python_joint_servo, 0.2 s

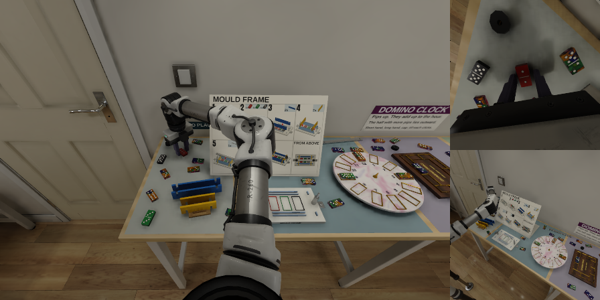R joints 10 101 -102 69 -76 83 6, 819 255 867, 0 0 -100, 78 -62 0, 35. Torso joints 587. Base. Head 6 41. Camera 254 9 1386, 75 8 -66, 10 -99 0
arm.servo_j([0.177, 1.756, -1.778, 1.211, -1.324, 1.441, 0.097])
arm.gripper.move(0.035)
torso.move(0.587)
base.move(0.000, 0.000, 0.000)
head.move(0.101, 0.722)

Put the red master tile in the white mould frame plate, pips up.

arm.servo_j([0.183, 1.754, -1.775, 1.214, -1.322, 1.437, 0.095])
arm.gripper.move(0.000)
